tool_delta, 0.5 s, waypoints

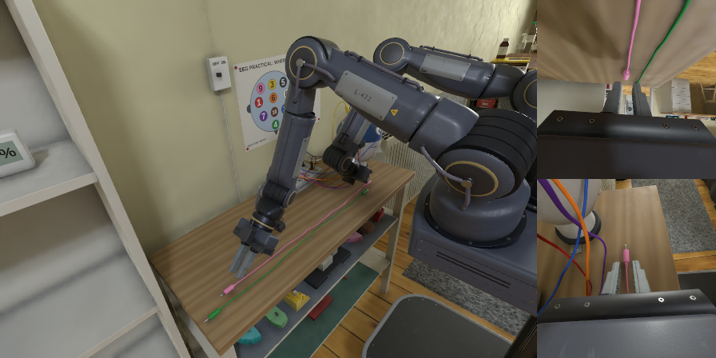R 296 530 862, 55 67 50, 68 0 -73, 18. L -128 531 474, -54 67 -51, 69 0 -73, 18. Base. Camera 577, -5 50 86, 100 9 0

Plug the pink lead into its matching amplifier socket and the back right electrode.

R501500547499500502500 L502500541502499502500
